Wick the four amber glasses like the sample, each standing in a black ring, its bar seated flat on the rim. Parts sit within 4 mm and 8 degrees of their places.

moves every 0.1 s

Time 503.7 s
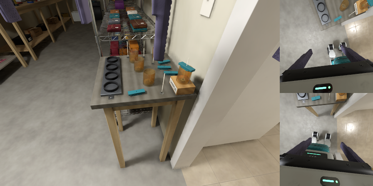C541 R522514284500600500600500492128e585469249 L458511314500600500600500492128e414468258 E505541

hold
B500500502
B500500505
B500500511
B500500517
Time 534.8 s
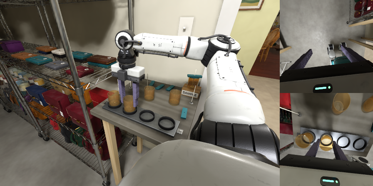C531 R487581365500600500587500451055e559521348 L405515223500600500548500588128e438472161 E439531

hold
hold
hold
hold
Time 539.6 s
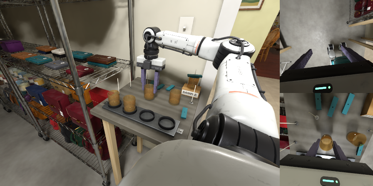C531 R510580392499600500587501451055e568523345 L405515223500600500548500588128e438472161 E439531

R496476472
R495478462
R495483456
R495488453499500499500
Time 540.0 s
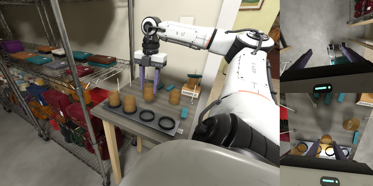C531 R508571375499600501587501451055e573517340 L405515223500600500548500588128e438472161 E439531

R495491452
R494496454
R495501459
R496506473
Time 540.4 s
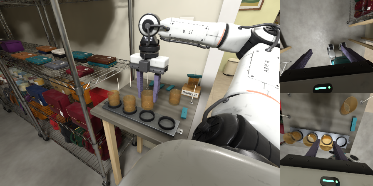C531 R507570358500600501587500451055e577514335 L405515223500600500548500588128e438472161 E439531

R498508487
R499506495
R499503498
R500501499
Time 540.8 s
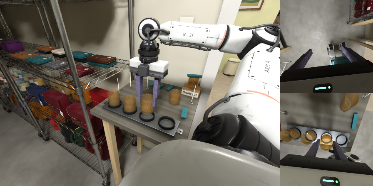C531 R506573354500600500587500451055e578514335 L405515223500600500548500588128e438472161 E439531

R500501499
hold
hold
R500508500
R501517500
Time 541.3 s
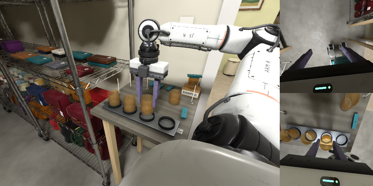C531 R506574354500600500587500451055e578514335 L405515223500600500548500588128e438472161 E439531

R500518500
R500514500
R500509499
R500504500501500500515
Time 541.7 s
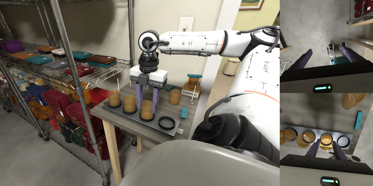C531 R506581354500600500587500451055e579514335 L405515223500600500548500588128e438472161 E439531

hold
hold
hold
hold
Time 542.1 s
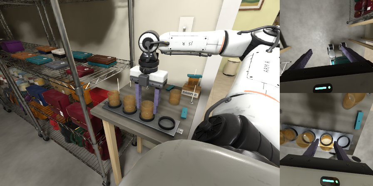C531 R506581354500600500587500451070e579514335 L405515223500600500548500588128e438472161 E439531

hold
hold
hold
R500492500
R501482501
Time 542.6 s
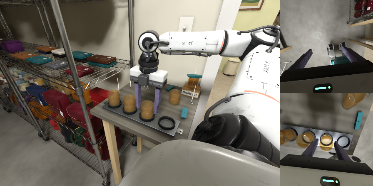C531 R506580354500600500587500451070e579514335 L405515223500600500548500588128e438472161 E439531

R503469503
R507459505499500500510
R516460513
R526467521e508480483
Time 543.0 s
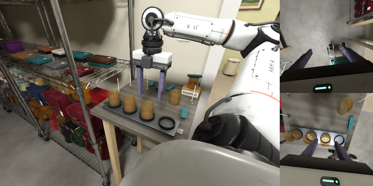C531 R510564357500600500587500451080e580512333 L405515223500600500548500588128e438472161 E439531

R535482528e511482480
R539495531
R540505533
R540510533
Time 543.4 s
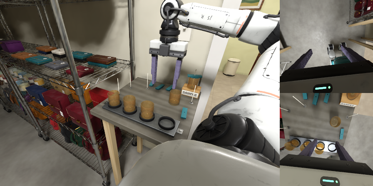C531 R526560370499600499587500451080e585509326 L405515223500600500548500588128e438472161 E439531

R539511531
R536510528
R527508522
R516505514
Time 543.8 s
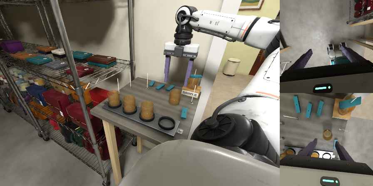C531 R541564382499600499587500451080e587511325 L405515223500600500548500588128e438472161 E439531

R508502507
R503501503
hold
hold
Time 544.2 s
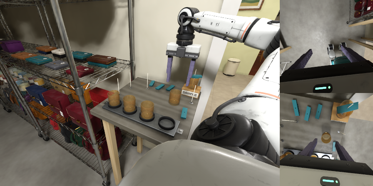C531 R543565384500600500587500451080e587511325 L405515223500600500548500588128e438472161 E439531

hold
R500511500
R500523500
R500533501
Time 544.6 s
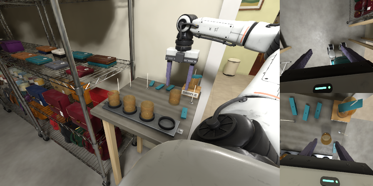C531 R543572384500600500587500451080e588512325 L405515223500600500548500588128e438472161 E439531

R500538501500501500485
R500532500
R500521500
R500509500
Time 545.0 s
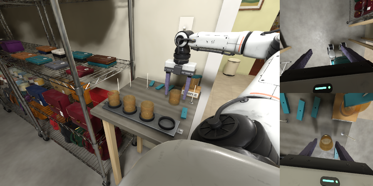C531 R543584384500600500587500450076e589514325 L405515223500600500548500588128e438472161 E439531

R500502500
hold
R500500500500500500460
R500500500500500500460
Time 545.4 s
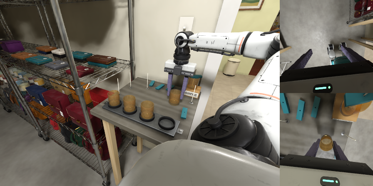C531 R543584385500600500587500450055e589514325 L405515223500600500548500588128e438472161 E439531

R500500500500500500490
R500500500500500500490
R500500500500500500490
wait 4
R499493498
R497484493
R493478481
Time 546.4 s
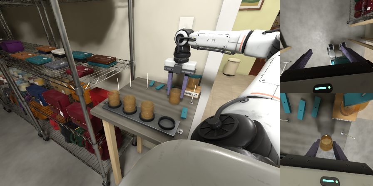C531 R543581383500600500587500450055e589513324 L405515223500600500548500588128e438472161 E439531

R487476469
R483478460500499500500
R481484456
R481489453
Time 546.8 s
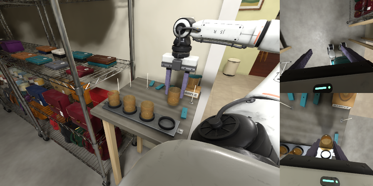C531 R537573369501600501587500451055e592509317 L405515223500600500548500588128e438472161 E439531

R480491452
R480496454
R482501459
R488506472
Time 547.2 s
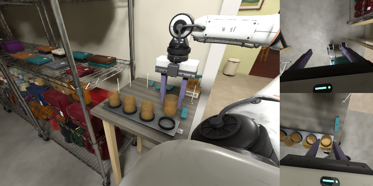C531 R528570347501600501587500451055e594507312 L405515223500600500548500588128e438472161 E439531

R494508485
R497507494
R498504498
hold
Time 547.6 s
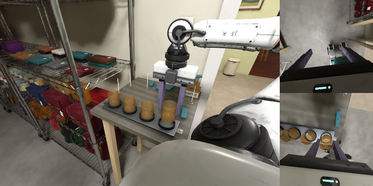C531 R526573343500600500587500451055e594507312 L405515223500600500548500588128e438472161 E439531

hold
hold
R499509499
R498517499
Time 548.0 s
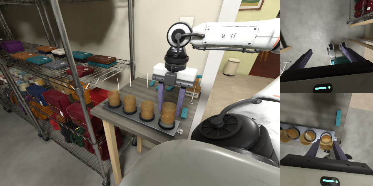C531 R526576343500600500587500451055e594508312 L405515223500600500548500588128e438472161 E439531

R499518500
R500514500
R500508500
R499504500500499500515
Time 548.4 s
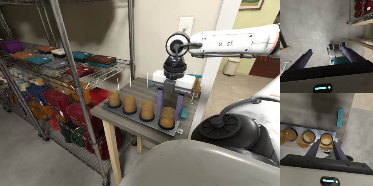C531 R526581343500600500587500451055e594508313 L405515223500600500548500588128e438472161 E439531

hold
hold
hold
hold
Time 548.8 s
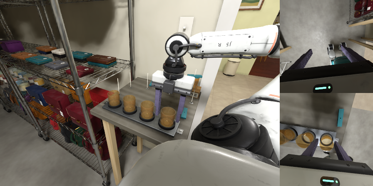C531 R526582343500600500588500452070e594508313 L405515223500600500548500588128e438472161 E439531

hold
hold
hold
R500492500
R501482500
